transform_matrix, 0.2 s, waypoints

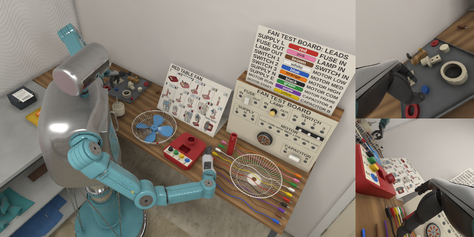R 594 -94 92, 40 59 -70, 1 76 65, 96, tips 15 -12 123, 21 106 124, 4 106 125. L 124 638 52, 0 0 -100, -57 -82 0, 21, tips 15 -21 125, 15 -72 125, 6 -44 74. Base. Camera 265 -932 1281, 13 69 -71, 99 -16 2
right matrix: -0.916 0.015 0.401 0.594 0.270 0.763 0.588 -0.094 -0.297 0.646 -0.703 0.092; gripper: 0.096; thumb: 0.015 -0.012 0.123; index: 0.021 0.106 0.124; middle: 0.004 0.106 0.125
left matrix: 0.822 -0.570 0.000 0.124 -0.570 -0.822 0.000 0.638 0.000 0.000 -1.000 0.052; gripper: 0.021; thumb: 0.015 -0.021 0.125; index: 0.015 -0.072 0.125; middle: 0.006 -0.044 0.074
base: 0.000 0.000 0.000

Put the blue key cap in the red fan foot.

left matrix: 0.822 -0.570 -0.001 0.126 -0.570 -0.822 0.000 0.637 -0.001 0.000 -1.000 0.039
